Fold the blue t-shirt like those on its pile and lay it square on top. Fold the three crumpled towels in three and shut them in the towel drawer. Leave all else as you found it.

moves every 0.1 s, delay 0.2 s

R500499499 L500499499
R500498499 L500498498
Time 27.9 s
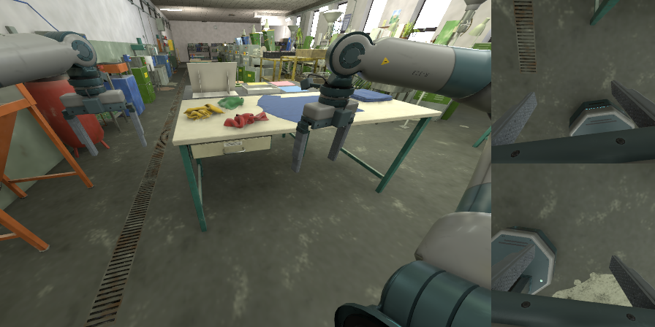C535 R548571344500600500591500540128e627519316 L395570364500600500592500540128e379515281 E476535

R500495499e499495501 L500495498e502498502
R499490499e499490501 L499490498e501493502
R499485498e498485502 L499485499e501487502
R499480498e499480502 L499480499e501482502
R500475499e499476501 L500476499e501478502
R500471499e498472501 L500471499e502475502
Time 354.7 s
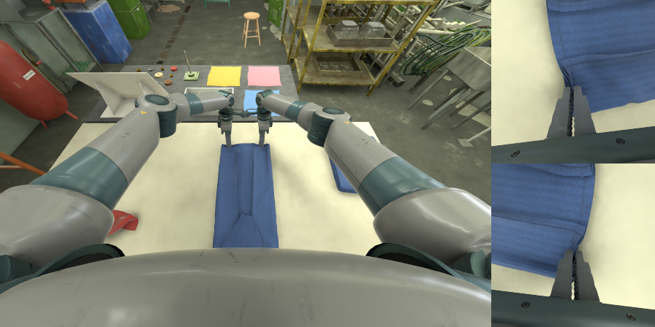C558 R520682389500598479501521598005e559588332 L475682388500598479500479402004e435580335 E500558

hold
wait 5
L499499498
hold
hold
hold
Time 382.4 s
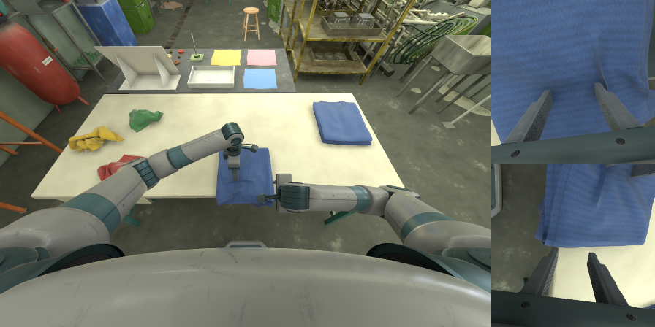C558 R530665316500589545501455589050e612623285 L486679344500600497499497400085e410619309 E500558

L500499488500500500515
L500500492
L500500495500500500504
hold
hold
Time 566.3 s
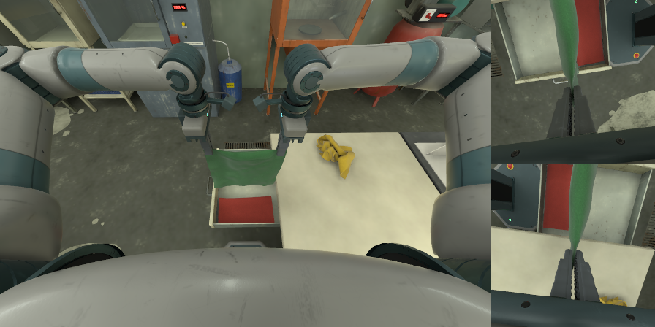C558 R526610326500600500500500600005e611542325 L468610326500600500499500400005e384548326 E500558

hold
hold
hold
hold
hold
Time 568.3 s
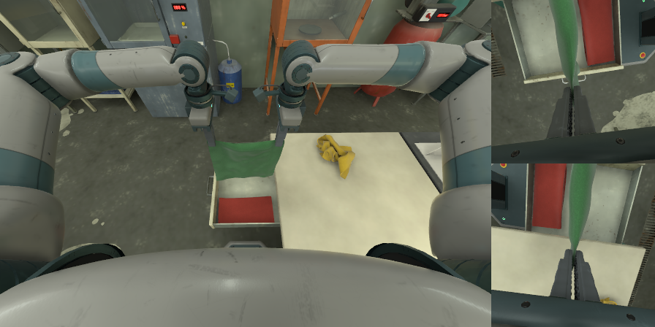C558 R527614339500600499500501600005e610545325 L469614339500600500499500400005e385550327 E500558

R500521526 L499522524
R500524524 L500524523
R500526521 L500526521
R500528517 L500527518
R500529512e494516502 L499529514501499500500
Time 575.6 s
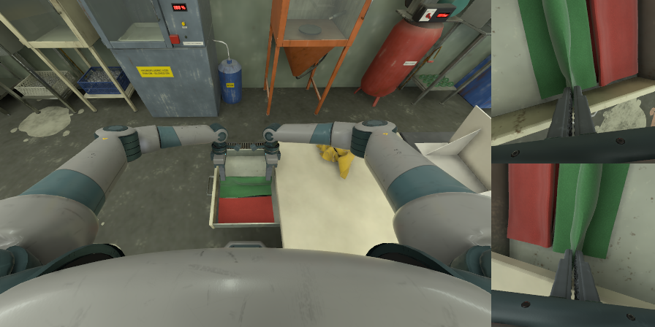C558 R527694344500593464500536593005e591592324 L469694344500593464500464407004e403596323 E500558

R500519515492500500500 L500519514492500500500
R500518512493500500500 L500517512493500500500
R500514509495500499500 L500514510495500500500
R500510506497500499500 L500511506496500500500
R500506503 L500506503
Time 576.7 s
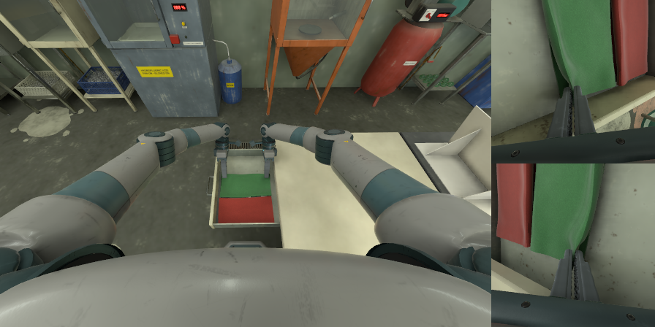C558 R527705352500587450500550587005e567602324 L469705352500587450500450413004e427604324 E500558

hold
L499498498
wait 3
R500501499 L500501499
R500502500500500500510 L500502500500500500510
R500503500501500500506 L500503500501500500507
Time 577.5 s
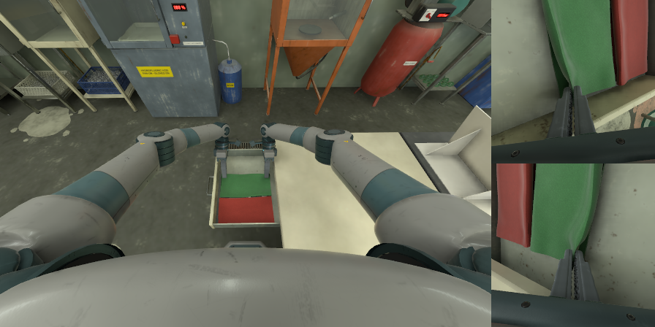C558 R527705352500587450500550587005e567602324 L469705352500587450500450413004e427604324 E500558

R500501501503500500512 L500501501503500500522
R501499503505500500500 L500499503505500500500
R500496505507500500520 L500496505508500500518e486492504
R500494506508500500500e516489504 L500493506508500500500
R500492506509500500500 L500492506509500500500
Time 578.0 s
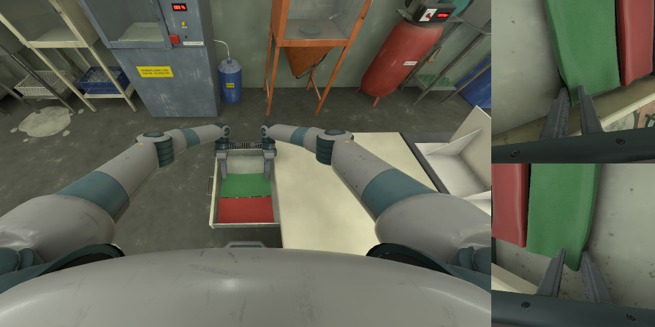C558 R527706353500588453500547588033e567602324 L469706353500588453500453412031e426604324 E500558

R500490505508500500500 L500491505508500500500
R501490504507500500503 L500490504507500500503
R500490503506500501500 L500490503506500500500
R500491502505500501500 L500491501505500500500
R500492501504500501500 L500492501504500500500
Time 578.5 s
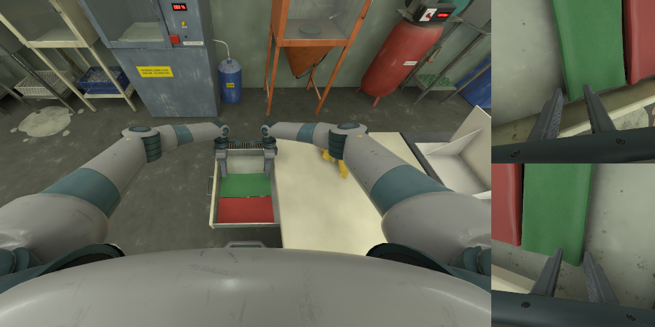C558 R527703356500593464500536593036e576597326 L469703356500593464500464407035e418599325 E500558

R500492501504500500500 L500492501504500500500
R500488500505500500500 L500488501505500500500
R500483500507500500503 L499483500507500500503
R500475499510500500500 L500475500510500500500
R500468498512500500500 L500468498512500500500
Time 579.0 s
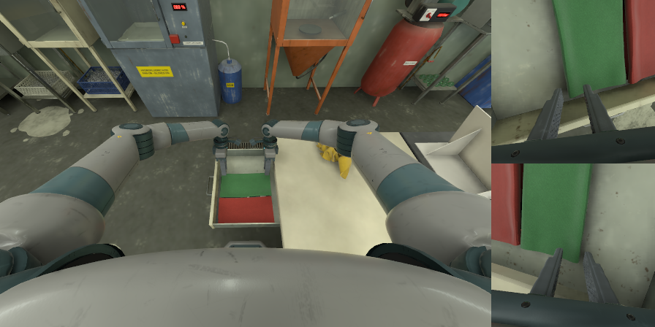C558 R527699357500596471500529596038e581594326 L469699357500596471500471404036e412596325 E500558

R500460495513500500500 L500460495513500500500
R500455490512500500500e529470501 L500456490512500500500
R500454484511500501500e528470500 L500454484511500500500
R500455479510500501503 L500455479510500500503
R500458473507500500500 L500458474507500500500e477477498
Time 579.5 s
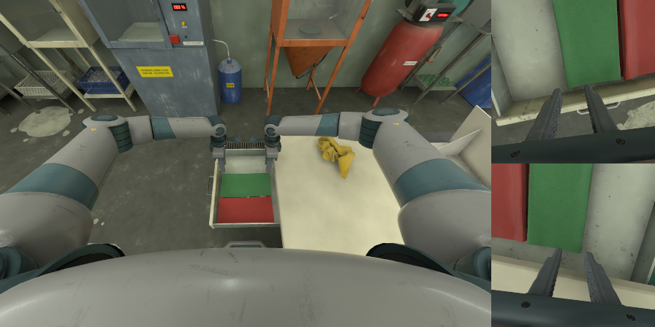C558 R527685356500599488500512599039e594584326 L469684356500599488500488401038e400588326 E500558

R500461469505500500500 L500462469505500500500
R501466468503500500500 L500467468503500500500
R501472469502500500500 L500472468502500500500
R501478472502500500500 L500478472502500500500
R500484477 L501484477
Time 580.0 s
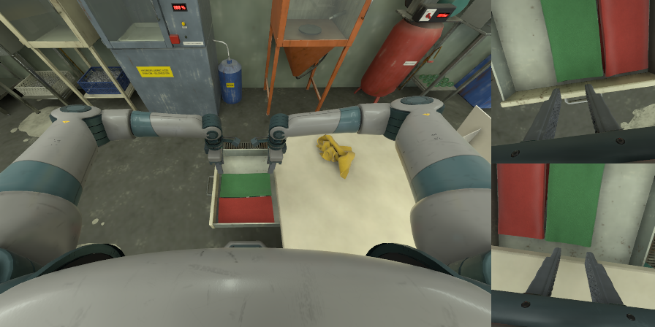C558 R527668345500600499500501600042e604574325 L468668345500600499500499400041e390579325 E500558

R500491485 L500490485
hold
hold
R500499499
hold
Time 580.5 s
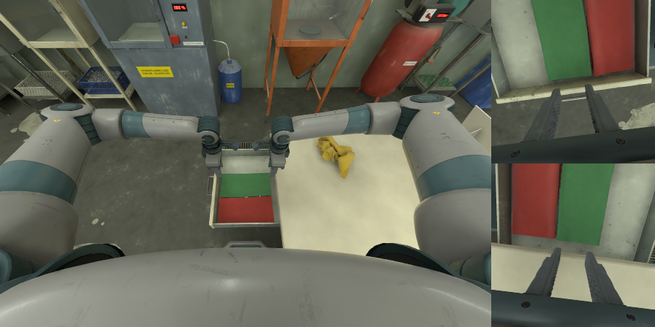C558 R527663338500600500500500600042e607572324 L468663338500600500500500400041e387577324 E500558

hold
B500500498
B502500492
B504501484
B507501475
B509501466
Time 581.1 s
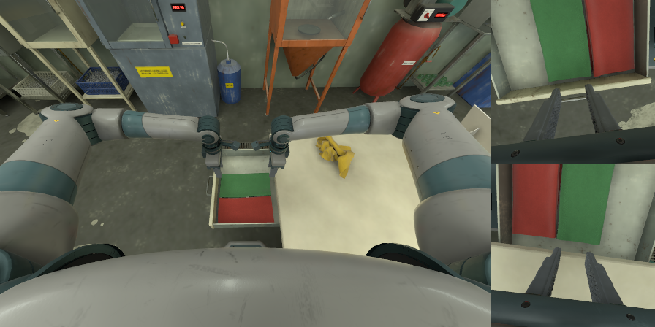C558 R527663338500600500500500600042e608572324 L469663337500600500500500400041e387577324 E500558

B511502457
B513502450
B515502443
B516502437
B517502431
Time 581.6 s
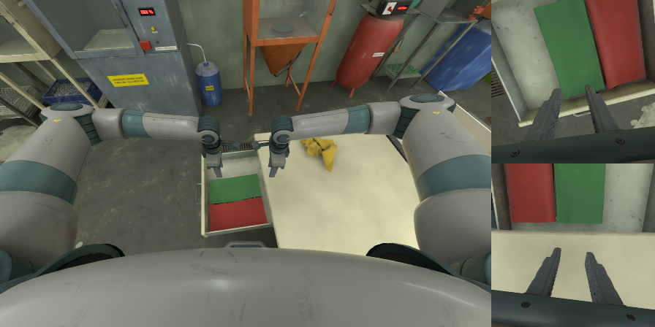C558 R527663338500600500500500600042e607572324 L469663337500600500500500400041e387577324 E500558

B519502426
B520502422
B521502420
B521502419
B521502418
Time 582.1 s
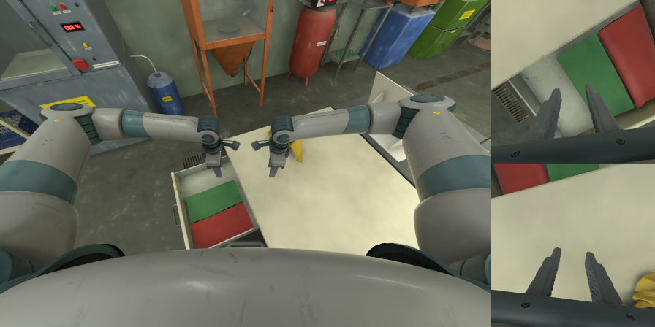C558 R527663338500600500500500600042e608572324 L469663337500600500500500400041e387577324 E500558

B521502417
B521502418
B520502421
B519502425
B518502429
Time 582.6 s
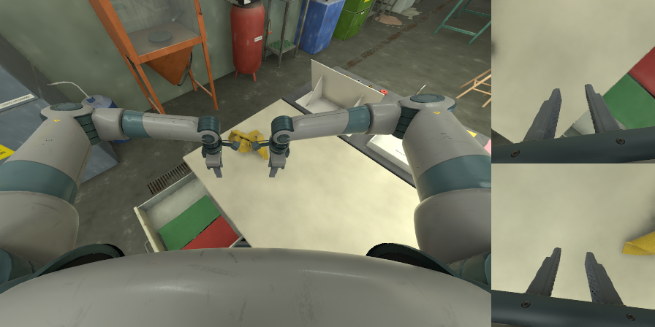C558 R527663337500600500500500600042e608572324 L469663337500600500500500400041e387577324 E500558

B517502433
B516502439
B514502446
B512502453
B510502461
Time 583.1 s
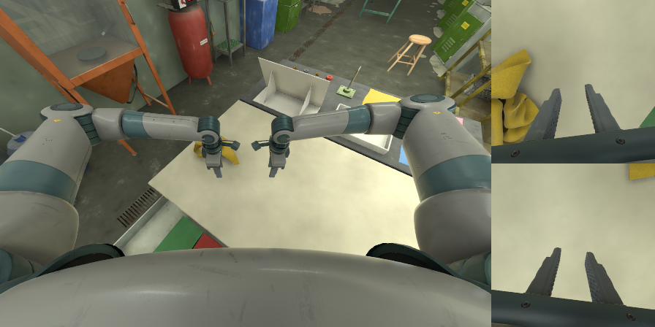C558 R527663337500600500500500600042e607572324 L468663337500600500500500400041e387577324 E500558

B508501469
B505500478
B503500487
hold
hold
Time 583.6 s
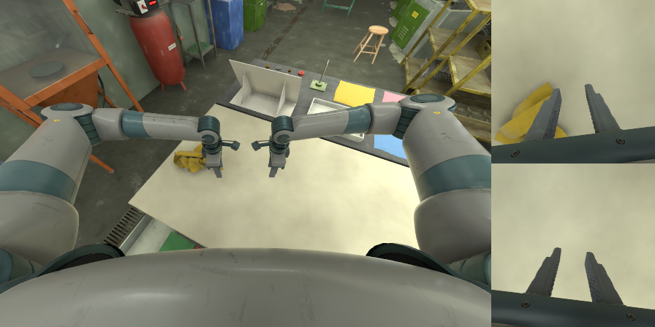C558 R527663337500600500500500600042e607572323 L469663337500600500500500400041e387577323 E500558

hold
hold
hold
R492495503500499500500 L495494506500503500500
R483491507500497500500 L488488514500506500500
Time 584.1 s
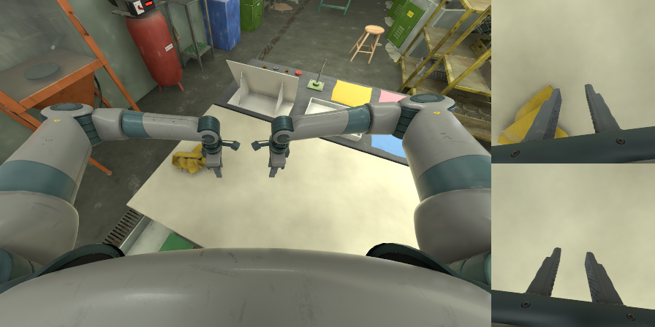C558 R527663338500600500500500600042e608572324 L469663337500600500500500400041e387577324 E500558

R471485512500495500500 L479481526500510500500
R462482516500494500500 L473478534500514500500
R456481518500494500500 L471478539500516500500
R454482519501493500500 L473482541500516500500
R454484519501494500500 L474488543501516500500
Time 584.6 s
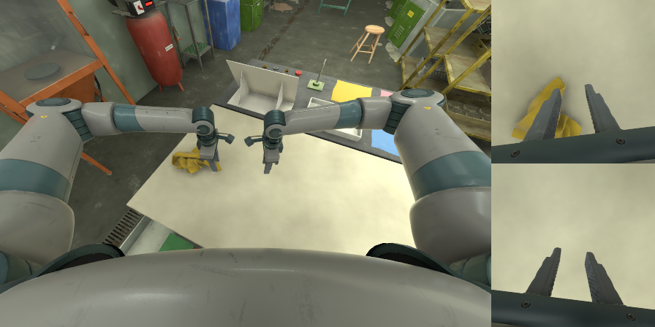C558 R519659341500600500495500600042e600570328 L463658345500600500490500401041e383572323 E500558

R453486518501494500500 L476493544501517500500
R453489518500495500500e452494513 L478497546501517500500
R452489518500495500500 L479499548500518500500
R452490518500496501500 L480500549501518500500
R452491518501496501500 L482501550501518500500e517497511
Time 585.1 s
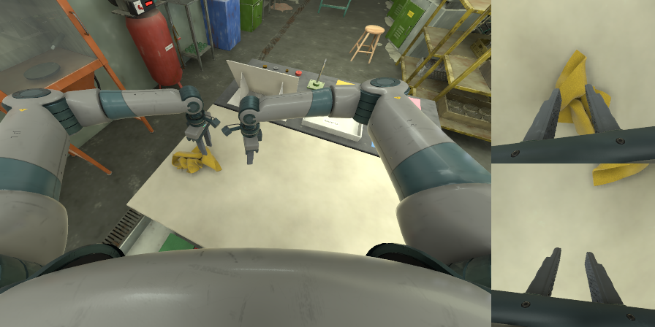C558 R500653350500600500486500599042e581568335 L452654363500600500466500406041e380566322 E500558

R452492517501496501500 L483502551501517500500
R453493517501496500500 L485504551501517501500
R460495514501497500500 L489504544501514500500
R470497510501498500500 L492503533501511500500
R483498505 L496502519
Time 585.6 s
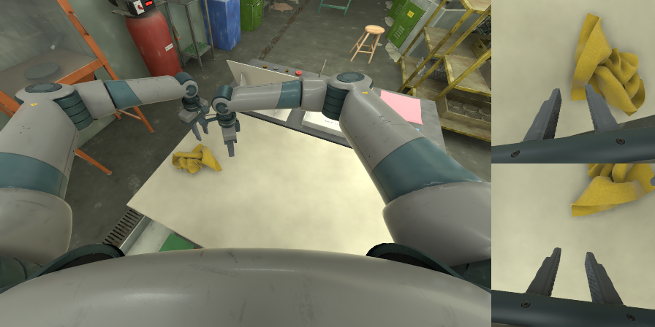C558 R479650358500600499480501598042e560566338 L445655385501600499443499418041e387565326 E500558

R493499502501499501500 L499500508501503501500
hold
R501499499
L501499499501500500500
hold
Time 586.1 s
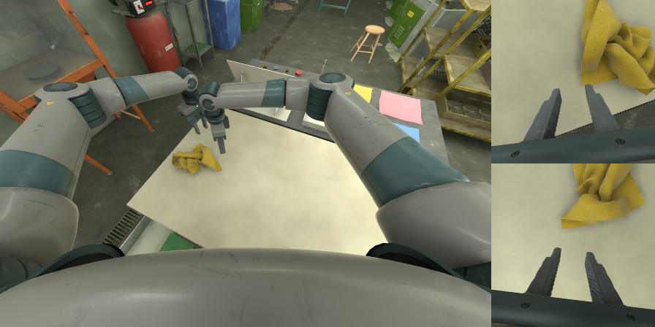C558 R471650361500600500478500598042e552567338 L442656394500600499435500424041e392566329 E500558

hold
hold
L502498498
R503499499 L503498499
L503498499
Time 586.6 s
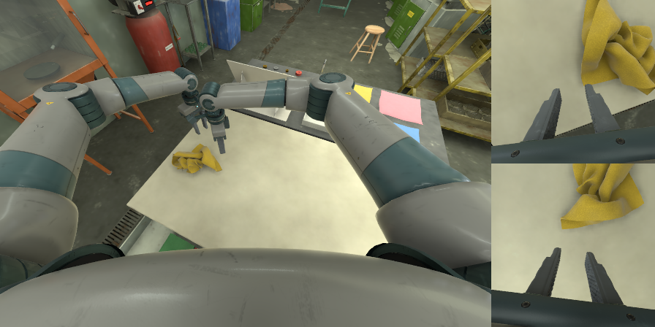C558 R471650361500600500478500598042e552567338 L442656394500600500435500424041e392566328 E500558

hold
hold
hold
R498504494500498500500 L498504498500499501500
R495510489501495500500 L494509497499497501500
R491518482502492500500e491508498 L490516495498495501500
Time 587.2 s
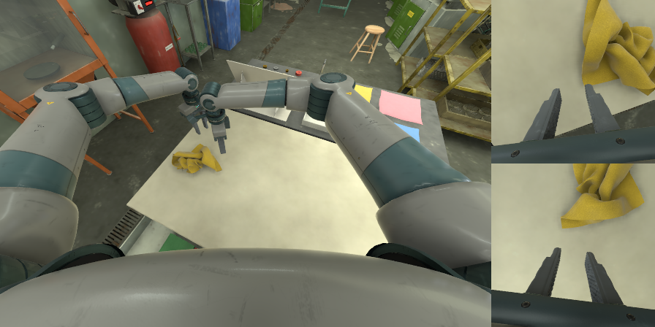C558 R471650361500600500478500598042e552567338 L443656394500600500435500424041e392566329 E500558

R490524479502490501500 L487521495498493501500
R489528479502489501500 L487524495498492502500
R491531481502489501500 L489526495498492502500e508513500
R493532486502488501500 L493526496498493502500
R496533491503489501500 L496526497499494501500
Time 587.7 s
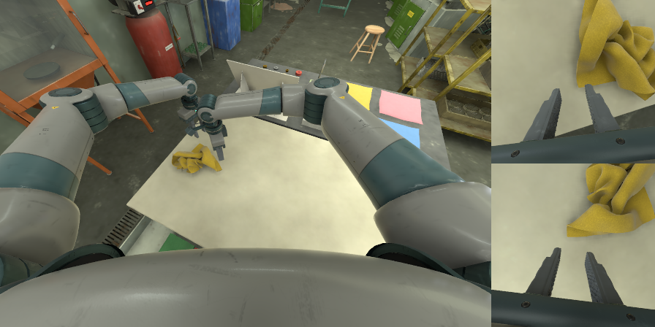C558 R468657355499600502468498595042e550570337 L439663393499600498441497419041e392570328 E500558

R499534495502492501500 L499527498500496501500
R500535497 L499528498
R500536498 L500528499
R501535499 L501527499
R501530498 L501523499
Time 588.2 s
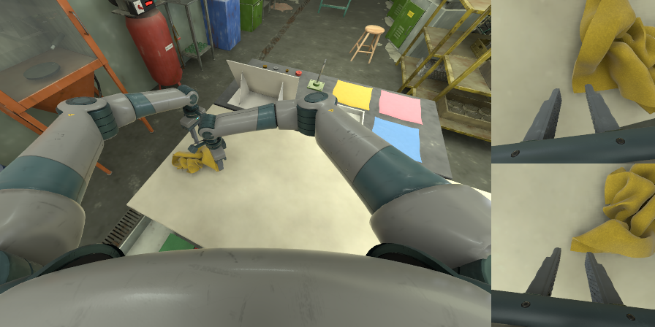C558 R466672351498600504455495589042e547579334 L436675393498600496448495415041e396576328 E500558

R501522499 L501517498500500500500
R500512501 L500509497
R499505502501500501495 L499503496500500500496
R499501503 L498501495
R499501503500500500493 L498501494500500501490
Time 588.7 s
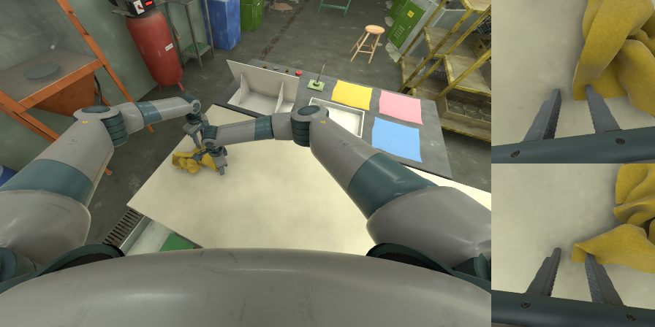C558 R465684351498600504455495589042e545587331 L436684392498600495448495415041e399582327 E500558

R499501504500500500500 L498501494
R499501504500500500493 L497501494499500501493
R499501505 L497501493
R499501505501501500493 L497501493499500500493
R499501505 L497501493
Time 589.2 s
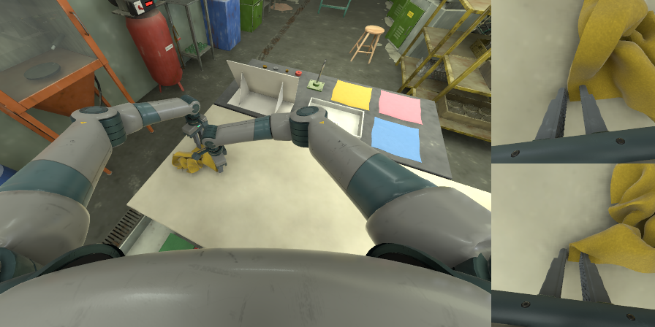C558 R464684353497600505455494589022e544587332 L435684391497600495448494415022e398582327 E500558

R499501504 L497501494
hold
hold
hold
R501501500500500500492 L500501497500500501492
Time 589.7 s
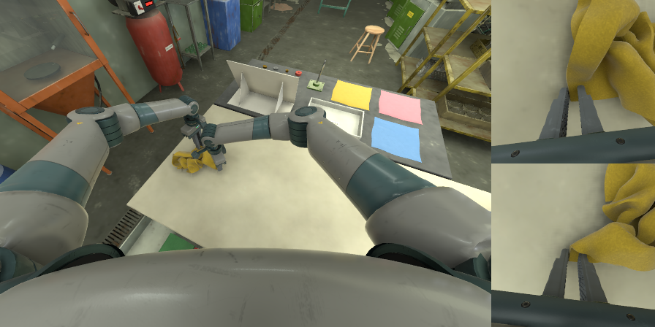C558 R463684355497600506455493589017e543587332 L434684390497600495448494415016e396582326 E500558

R501501500500500500492 L500501497500500501492
R501501499500500500496 L500501498500500500492
L500503498499500500497
hold
L500503498
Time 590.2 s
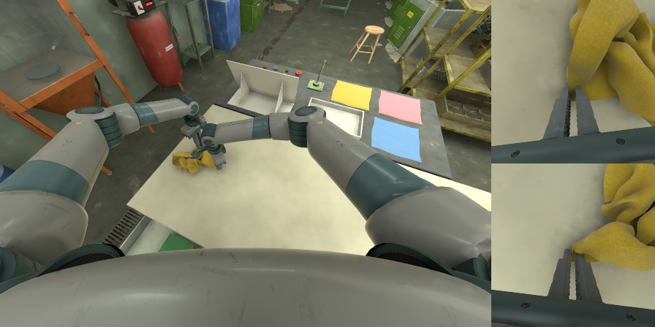C558 R463684356497600506455493589008e543587332 L434684390497600495448494415010e396582327 E500558

hold
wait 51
R501496500499501499500e497496501 L500497498503500499500e494496499
R502489500497503499500e496492503 L501490498506500498500
R502480500495505498500 L502481499508500496500
R503473498495508497500 L502473499509501495500
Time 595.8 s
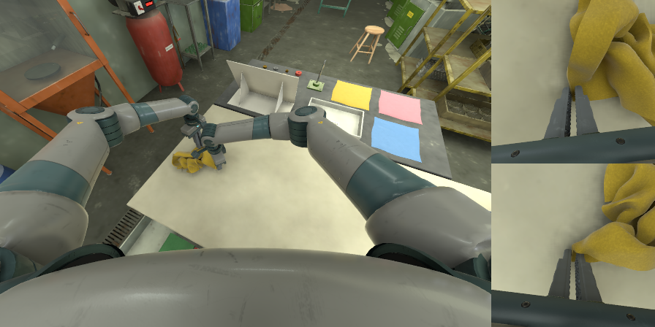C558 R463683355497600506455493589008e543586332 L434683390497600494448494415008e395581327 E500558

R506466497496512498495 L503466499506501496495
R510462497498515499500 L504462498502502499500
R514462496499518500500 L505461498499502500500
R517462497500519500500 L506461498498503501500
R519462496500520500500e521479507 L505461498497503501500e501480506
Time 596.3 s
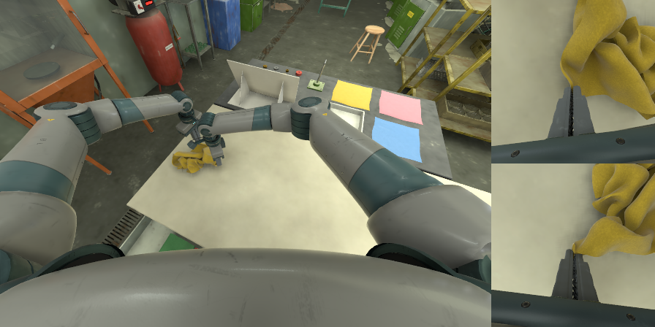C558 R465673355500600500467500595003e545580334 L435673389502600504447504415003e386574323 E500558

R519461496500520500500e522477507 L505461498e502478507
R521460495500518500500 L506459498
R522458495501517499500 L508458497501501500500
R524456497503515499500 L511456497503501499500
R526455498504515498500 L512455497504500498500
